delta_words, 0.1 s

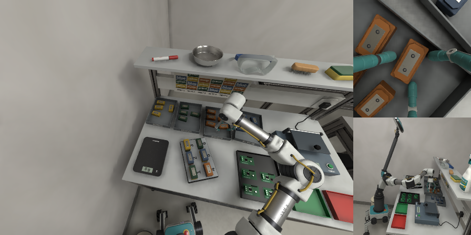R 320 716 413, 14 98 10, -4 10 -99, 55, tips 0 -34 199, 29 17 199, -29 17 199. Base. Camera 736, 0 82 57, 100 0 0

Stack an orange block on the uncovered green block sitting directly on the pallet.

R down 1 tipaway 0 close 14t500509500i492495500m504497500 B500500500
